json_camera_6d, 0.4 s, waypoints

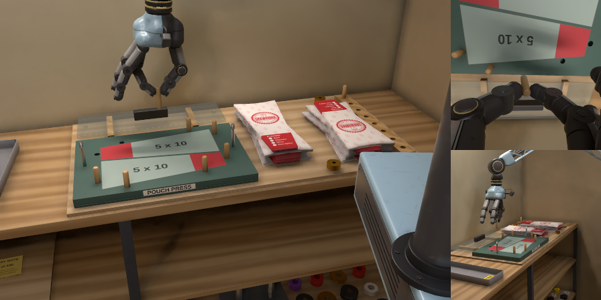R -160 -150 1136, -7 88 46, -97 5 -25, 7, tips 0 -16 176, 30 94 176, 0 14 178, -30 97 176. Camera 582, -1 -87 -49
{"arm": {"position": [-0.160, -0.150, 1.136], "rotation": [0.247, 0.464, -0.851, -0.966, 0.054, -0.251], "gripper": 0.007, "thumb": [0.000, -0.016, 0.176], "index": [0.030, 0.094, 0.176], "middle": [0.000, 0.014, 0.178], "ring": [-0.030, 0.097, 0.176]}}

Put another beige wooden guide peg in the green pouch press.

{"arm": {"position": [-0.250, -0.100, 1.124], "rotation": [0.248, 0.467, -0.849, -0.966, 0.051, -0.254], "gripper": 0.000, "thumb": [0.000, -0.006, 0.171], "index": [0.030, 0.095, 0.176], "middle": [0.000, -0.001, 0.172], "ring": [-0.030, 0.097, 0.176]}}
